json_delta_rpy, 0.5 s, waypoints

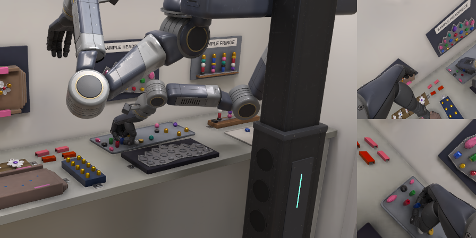R 436 189 822, 5 2 -100, 95 30 5, 3, tips 18 33 107, 18 59 108, 6 43 74, -10 40 66, -22 39 60. L 355 402 1149, 0 0 -100, -100 0 0, 96, tips 15 12 123, 21 -106 124, 4 -106 125, -13 -107 122, -28 -104 102. Base. Camera -941 947 1434, 77 -55 -31, -57 -82 6

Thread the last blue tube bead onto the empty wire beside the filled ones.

{"right": {"position": {"x": 0.2, "y": -0.1, "z": 1.6}, "rotation": {"roll": -0.3, "pitch": 0.4, "yaw": 0.1}, "grip": 0.00, "thumb": {"thumb_x": 0.8, "thumb_y": 2.3, "thumb_z": -1.7}, "index": {"index_x": 0.9, "index_y": -4.5, "index_z": -1.5}, "middle": {"middle_x": 0.0, "middle_y": 0.0, "middle_z": -3.0}, "ring": {"ring_x": 0.0, "ring_y": 0.0, "ring_z": -3.0}, "little": {"little_x": 1.0, "little_y": 0.0, "little_z": -3.0}}, "left": {"position": {"x": -0.1, "y": -0.3, "z": 0.1}}, "base": {"forward": -0.3, "left": -0.2, "turn_left": 0.0}}
